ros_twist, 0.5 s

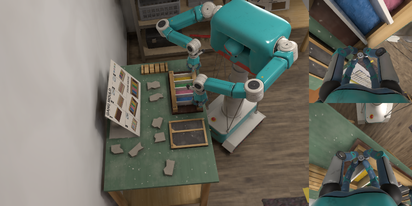R 286 -189 45, 0 0 -100, 75 66 1, 19, tips 0 -16 123, 19 0 124, 0 16 123, -18 0 123. L 466 32 45, 0 0 -100, -61 -79 0, 23, tips 0 18 123, 18 0 123, 0 -18 123, -18 0 124. Base. Camera 1224 668 1509, -32 -47 -82, -73 67 -11

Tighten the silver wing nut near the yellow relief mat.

right_twist: {linear: {x: -0.002, y: 0.001, z: -0.001}, angular: {x: 0.01, y: 0.00, z: -0.43}}
right_gripper: {position: 0.021}
right_thumb: {thumb_x: 0.000, thumb_y: -0.009, thumb_z: 0.006}
right_index: {index_x: 0.010, index_y: 0.000, index_z: 0.006}
right_middle: {middle_x: 0.000, middle_y: 0.016, middle_z: 0.007}
right_ring: {ring_x: -0.011, ring_y: 0.000, ring_z: 0.007}
left_twist: {linear: {x: 0.000, y: -0.001, z: -0.002}, angular: {x: 0.00, y: 0.00, z: -0.92}}
left_gripper: {position: 0.021}
left_thumb: {thumb_x: 0.000, thumb_y: 0.000, thumb_z: 0.000}
left_index: {index_x: 0.000, index_y: 0.000, index_z: 0.000}
left_middle: {middle_x: 0.000, middle_y: 0.000, middle_z: 0.000}
left_ring: {ring_x: 0.000, ring_y: 0.000, ring_z: 0.000}
cmd_vel: {linear: {x: 0.000, y: 0.000}, angular: {z: 0.000}}
